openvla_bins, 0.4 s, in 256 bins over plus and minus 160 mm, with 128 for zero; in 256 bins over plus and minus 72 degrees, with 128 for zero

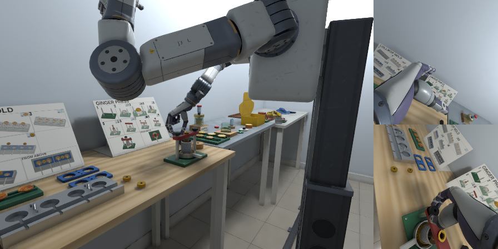R -41 33 981, -1 98 18, -100 1 -8, 22, tips 15 28 124, 24 63 125, 6 66 124, -10 41 57, -21 40 52. L -214 -393 755, 17 16 97, 99 -5 -16, 96, tips 15 12 123, 21 -106 124, 4 -106 125, -13 -107 122, -28 -104 102. Base. Camera 368, 1 -98 -19

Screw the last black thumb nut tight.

128 128 128 127 206 143 18 128 128 128 128 128 128 128 128 128 127 129 128 128 129 127 128 128 128 128 128 128 255 128 128 128 128 128 128 128 128 128 128 128 128 128 128 128 128 128 128
